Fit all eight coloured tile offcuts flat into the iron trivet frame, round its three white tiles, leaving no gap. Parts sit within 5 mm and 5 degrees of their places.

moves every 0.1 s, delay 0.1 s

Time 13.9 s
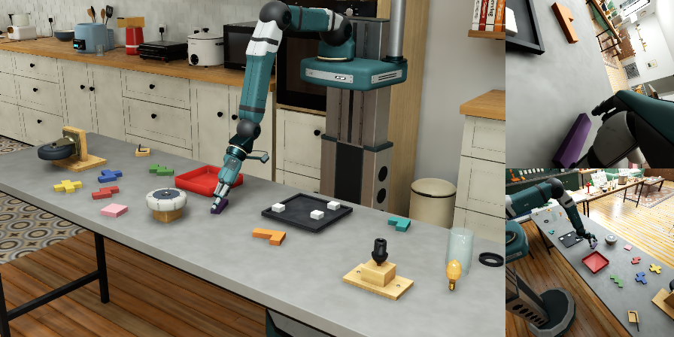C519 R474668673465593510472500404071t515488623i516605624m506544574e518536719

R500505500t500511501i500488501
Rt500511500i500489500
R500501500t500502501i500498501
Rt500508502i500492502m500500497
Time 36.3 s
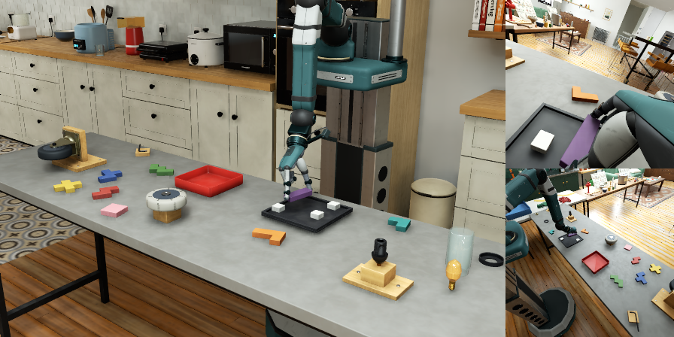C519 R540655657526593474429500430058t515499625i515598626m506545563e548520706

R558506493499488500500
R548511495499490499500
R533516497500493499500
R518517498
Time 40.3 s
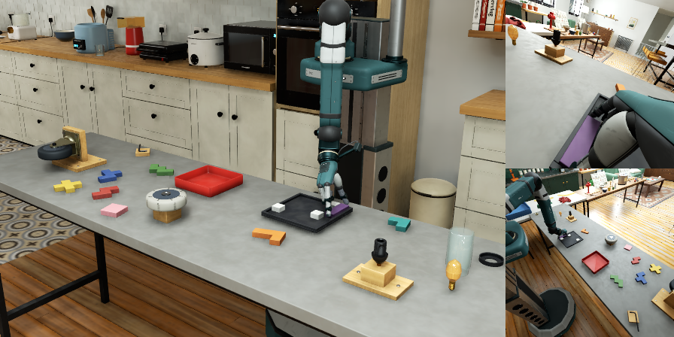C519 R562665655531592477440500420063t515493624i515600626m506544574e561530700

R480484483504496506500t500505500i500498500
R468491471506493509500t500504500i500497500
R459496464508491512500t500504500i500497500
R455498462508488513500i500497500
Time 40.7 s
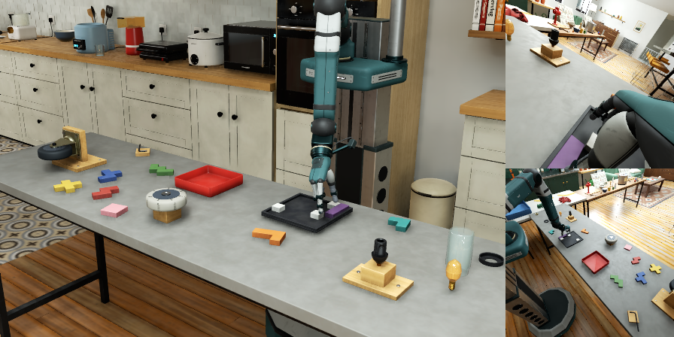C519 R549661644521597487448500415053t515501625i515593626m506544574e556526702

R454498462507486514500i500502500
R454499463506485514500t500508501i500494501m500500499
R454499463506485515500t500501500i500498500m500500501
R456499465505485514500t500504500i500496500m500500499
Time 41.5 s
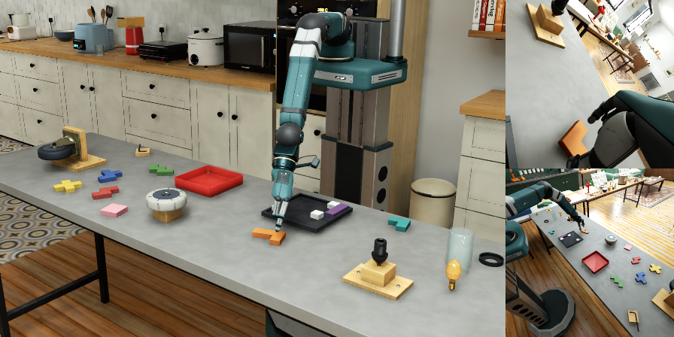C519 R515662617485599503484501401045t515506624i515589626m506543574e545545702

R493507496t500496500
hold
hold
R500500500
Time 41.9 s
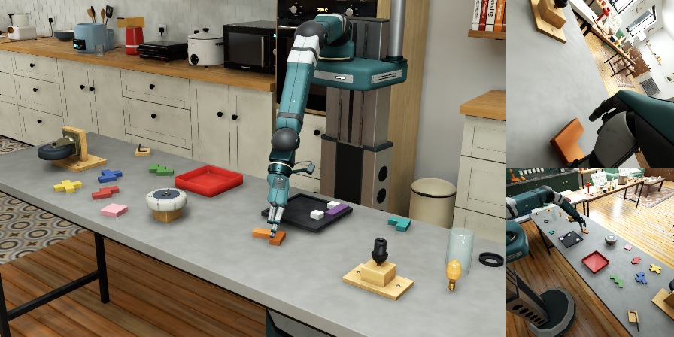C519 R514663616483599503486500401050t515502624i515591625m506544575e544548702

hold
R500501500
R500505500
R500510500500499501500
R500512500
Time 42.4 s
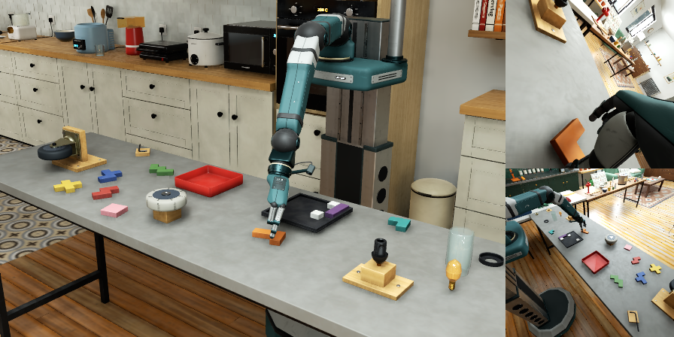C519 R514665616483599503486500401050t515502624i515591625m506544575e544550702

R500512500t500506500i500494500
R500509500t500512500i500488500
R500506500i500488500
Rt500511500i500488500
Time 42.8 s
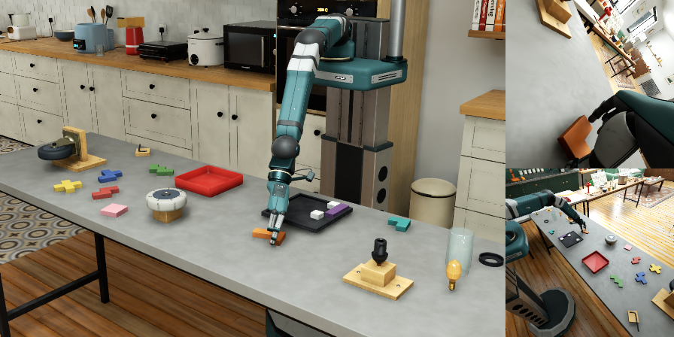C519 R513669616483598502487500401039t515509625i515583625m506544575e544554702

Rt500501500i500498500
Rt501507500i501492500m500500498
Rt501513499i502486499m500500497
Rt501516498i502484498m500500497
Rt500517498i501483498m500500497
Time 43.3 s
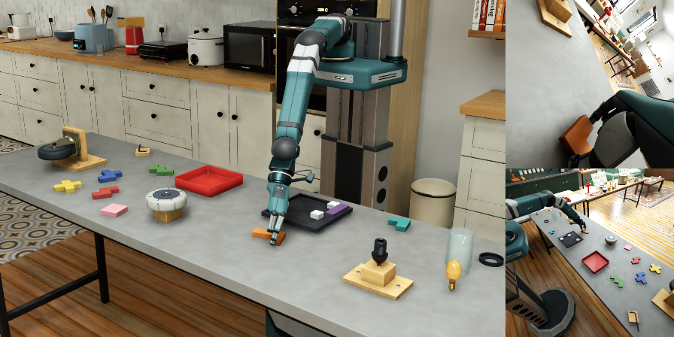C519 R513670616483598502487500401036t515511624i516581626m506544572e544554702

Rm500500497
Rm500500497
Rm500500497
R499501500500501499500t501515499i502485498m500500497
R498501500499507495500t500512499i501487499m500500497
R497500499498514490500t500511499i501489499m500500497
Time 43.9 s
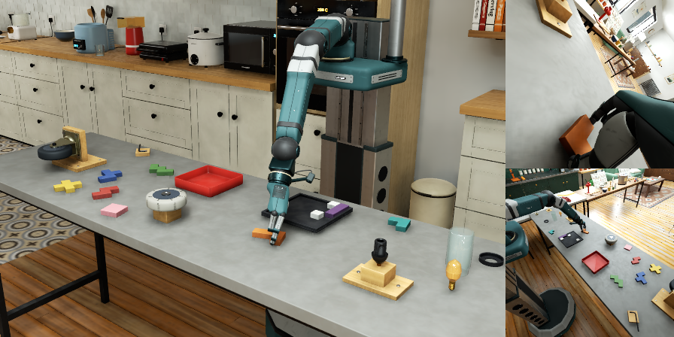C519 R513670616484599502485500401036t515511624i515581625m506544567e544554702

R495501499497519487500t501510499i500490499m500500497
R494501500495521486500t502509499i500491499
R495501501494521487500t502508500i500492499m500501498
R495501501493521487500
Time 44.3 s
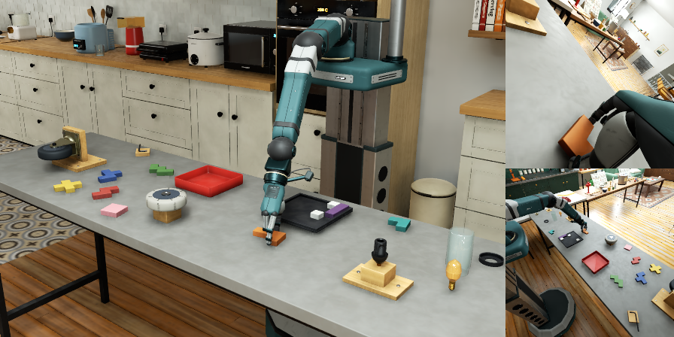C519 R512670616503600498458500409037t514510624i515581625m506544564e542555703

R495501502492521487500t502508500i501493500
R495501503491520487500
R495501503489520488500t502508500m500500501
R496501504488520488500
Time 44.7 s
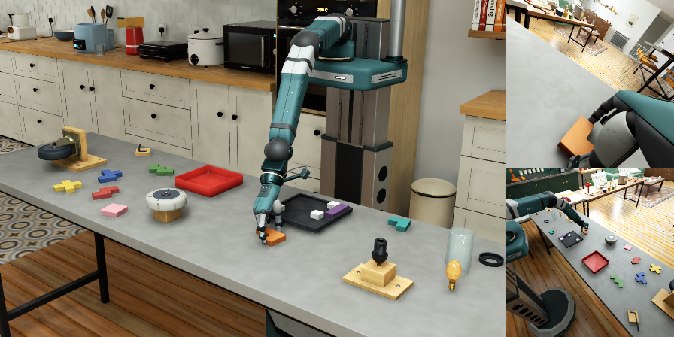C519 R511670616520596482433500426037t515510624i516581626m506545563e540554703

R496501504486519489500
R497502504485517489500
R498502504484516490500i500493499
R498502504483515490500
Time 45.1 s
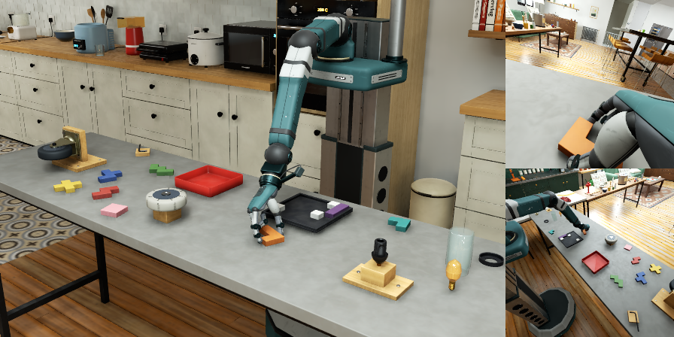C519 R510670616527586457415500447037t515511624i515581626m506545564e539555704

R498502504484512491500
R498502503487509494500
R499501502492505497500
hold
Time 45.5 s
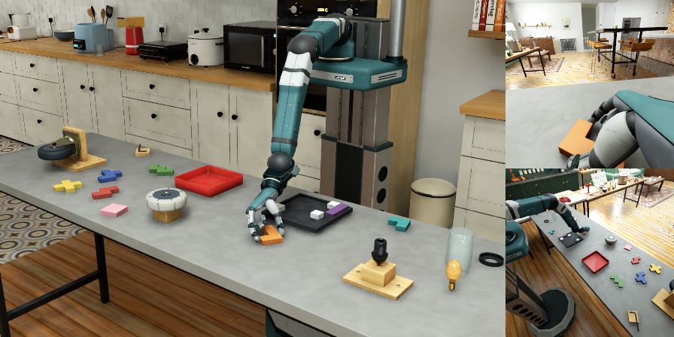C519 R510670617527571435408500461037t515511624i515581625m506545564e539559704

hold
R500500500500500500500
Rt500505500i500495500
Rt500502500i500498500
R500499500t500499500i500501500
Rt500497500i500503500
R500498500t500495500i500505500
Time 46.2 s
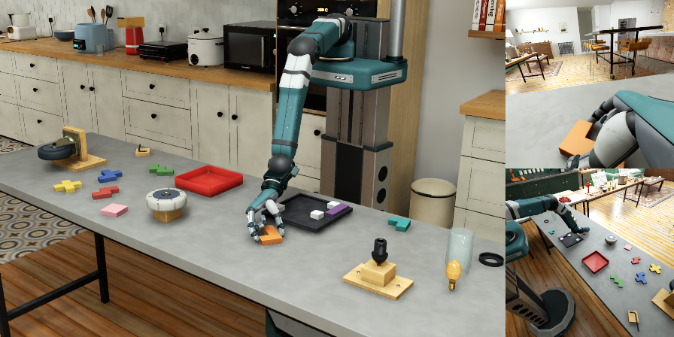C519 R510670617527571434408500462039t515509625i515583625m506545564e539559704

R500497500t500492500i500508500m500499505
R500496500t500495500m500500506
R500489500502499501500t500486500i500515500m500500506
R500481500506497503500t500485498i500516498m500500506
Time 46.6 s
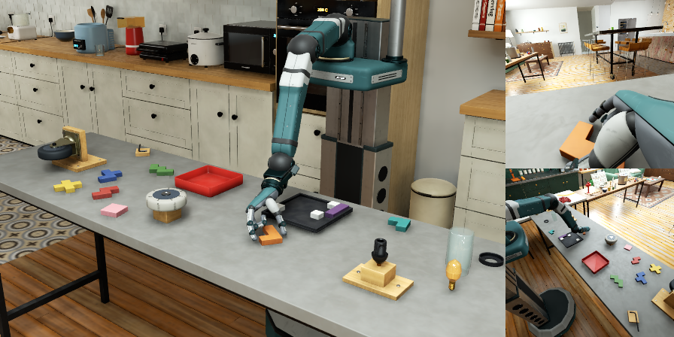C519 R510668617527571435408500461053t515501625i515593626m506544569e539556704

R500483500513492506500t500487498i501512498
R501490499518487509500m500499503
R501494498520482512500
R501496499520480513500m500500501
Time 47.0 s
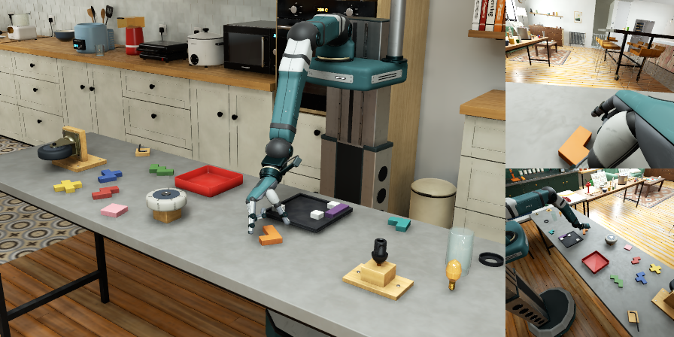C519 R510663617526587459416499445071t515488623i515604624m506543574e539547704

R502498499518478514500
R503498499516477515500
R503499500514476515500
R503499500512475515500
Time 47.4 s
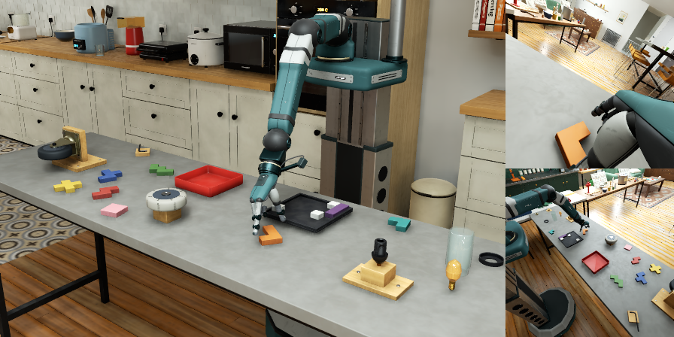C519 R510663619515598489440500420071t515488623i515605624m506544574e540546703

R504499500509475516500
R504499501507475517500
R504500501506475517500
R504500502505475518500
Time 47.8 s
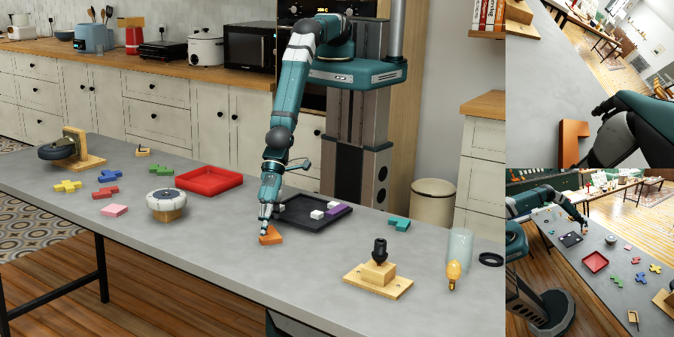C519 R511663619491600502474499404071t515488623i515605624m506544574e542546703

R504501503503475518500
R504501504502477518500
R504501504500480517500
R503501503499484515500
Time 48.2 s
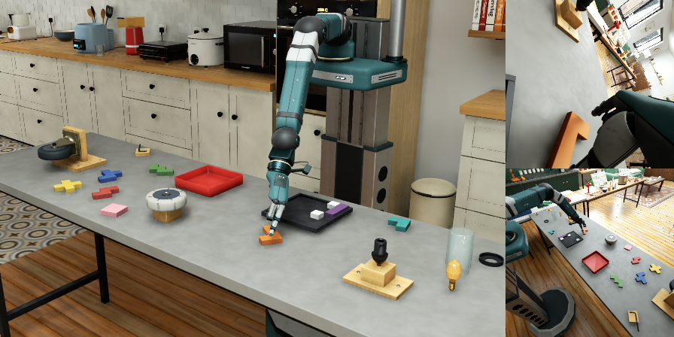C519 R511663621465593497508500400071t515488623i515605624m506544574e544544702

R502502503499488511500
R501502502499492508500
R500502501499496505500
R500501501
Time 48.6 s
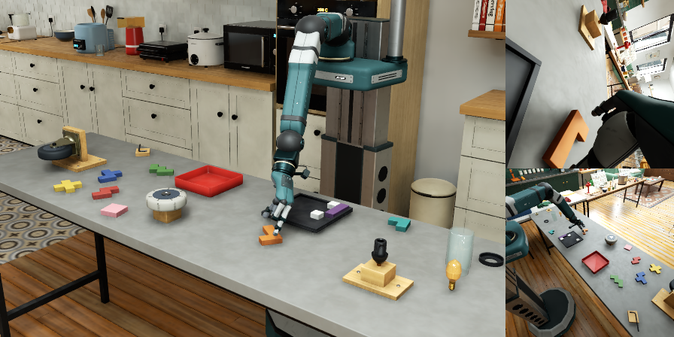C519 R512664621453588490521500402071t515488623i515605624m506544574e544544702

R500500500500500500500
hold
hold
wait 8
R500505500
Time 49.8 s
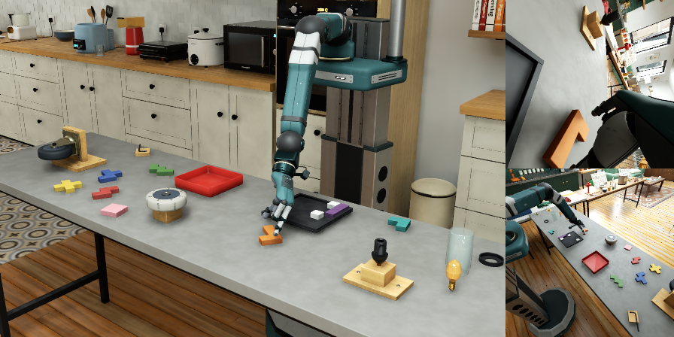C519 R512664621453588490521500402071t515488623i515605624m506544574e544544702

R500510500
R500512500
R500511500t500511501i500495501
R501509500t500517501i500488501
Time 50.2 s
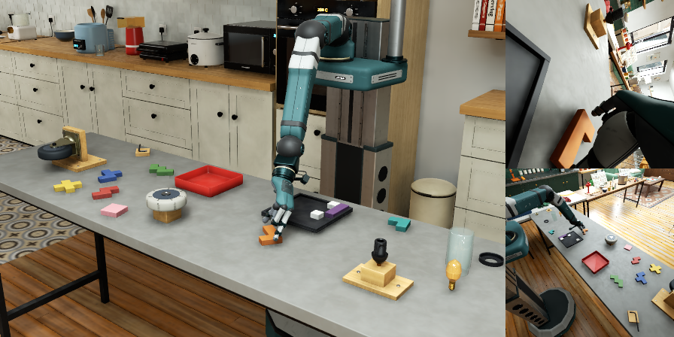C519 R511668621453588490521500402069t515490623i515603625m506544574e544548702

R501506501t500516501i500487501
R500502500t500503501i500493500
Rt501506501i500497501m500500499
Rt501513501i500491503m500500497
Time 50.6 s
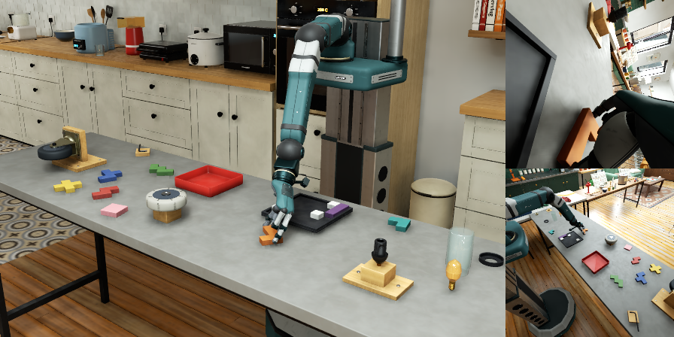C519 R512670621453588490521500402059t514497624i515598625m506544574e544550702

Rt501520501i500486503
Rt501518501i500484503m500500497
Rt501518501i500482503m500500497
Ri501482502m500500497
Rm500500497
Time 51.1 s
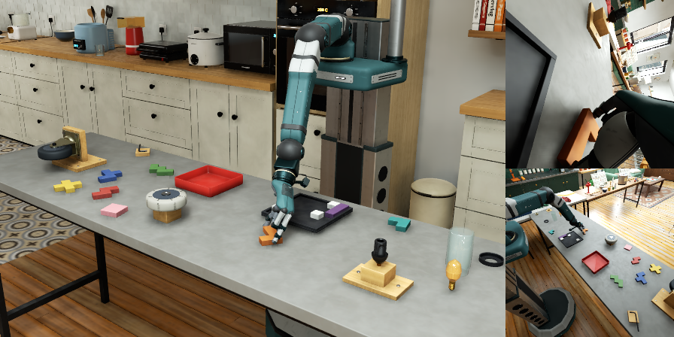C519 R512670621453588490521500402057t515499624i515598626m506544570e544550702

Ri501484502m500500497
hold
R500501500500501499500t501517501i500486502m500500497
R499500499501506494500t501513501i500489502m500500497
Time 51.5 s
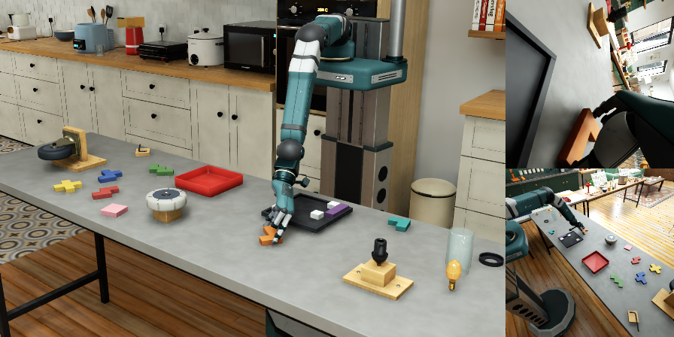C519 R512670621454588490520500402057t514499624i515598626m506544566e544550702

R499500499502512488500t501511501i500491502
R498500499501516484500t502509501i500492502m500501498
R498500499501519484500t502508501i500493502
R498500500500520484500t502506500m500501500
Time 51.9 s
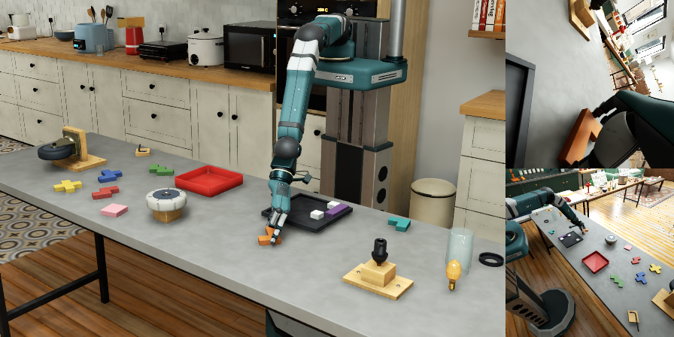C519 R512669621472596500498500400058t514499624i515600626m506545563e543550702

R498500500498520484500i501493501m500500501
R498501500497521485500m500499502
R498501500497521485500t501506501i500495501m500499502
R498501501496521486500m500499502
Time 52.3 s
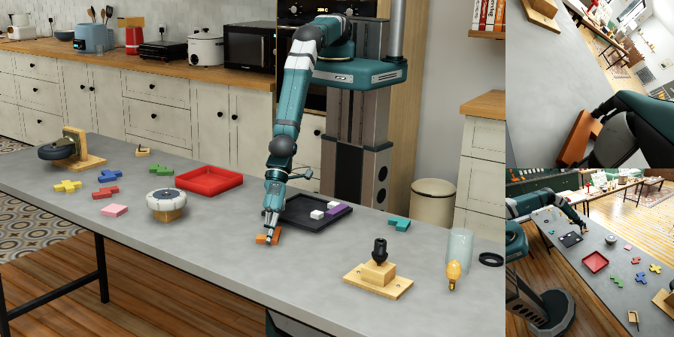C519 R512669621495600501468499405058t515498624i516598626m506544565e542550702

R498502502494521486500m500500502
R498502502493521487500
R498502502492520487500t501508501
R498502503491520487500m500500501
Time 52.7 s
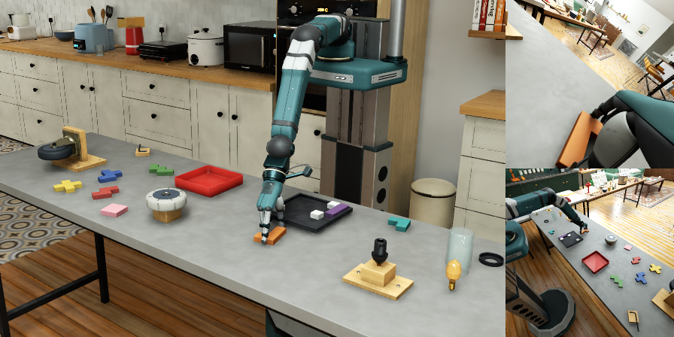C519 R513669620514598489441499419059t515497624i516598626m506544567e541550703

R498502503490520487500i499497500
R499502503489519488500
R500503503487518489500
R500503503488515490500
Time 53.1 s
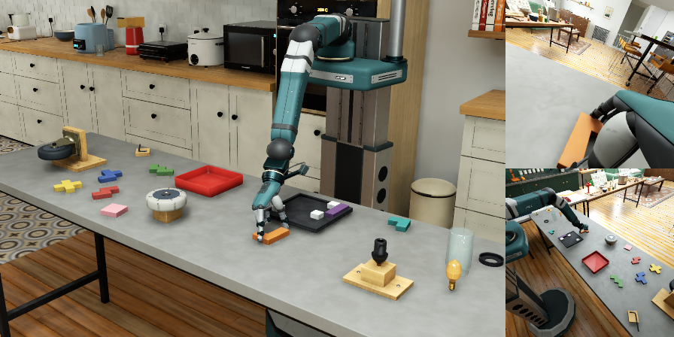C519 R513669620525591467421499439059t515497624i516598626m506544567e540550703

R500502503490511492500
R500502502494506495500
hold
hold
